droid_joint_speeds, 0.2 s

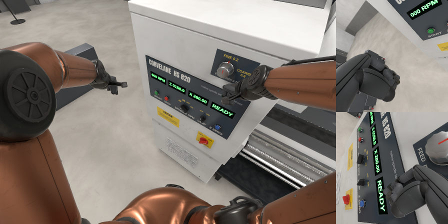R joints -99 10 -115 127 7 17 -26, 413 -273 1295, 0 0 -100, 100 0 0, 0, tips 18 37 67, 15 40 105, 5 37 62, -9 34 55. L joints -40 31 -45 104 3 16 -3, 553 161 1264, 0 0 -100, -100 0 0, 0, tips 21 -40 70, 14 -46 106, 5 -37 66, -8 -33 60. Torso joints 332. Camera 56 -9 1716, 63 -8 -77, -12 -99 0

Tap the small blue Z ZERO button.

[0.01, 0.00, 0.03, 0.06, -0.03, -0.08, -0.02, 1.00, 0.000, 0.000, 0.000, 0.000, 0.000, 0.000, 0.000, 0.000, 0.000, 0.000, 0.000, 0.000, 0.08, 0.00, 0.09, 0.02, 0.04, -0.08, -0.03, 1.00, -0.006, 0.004, -0.003, 0.000, 0.009, -0.004, -0.002, 0.001, -0.010, -0.001, -0.002, -0.014, 0.000]
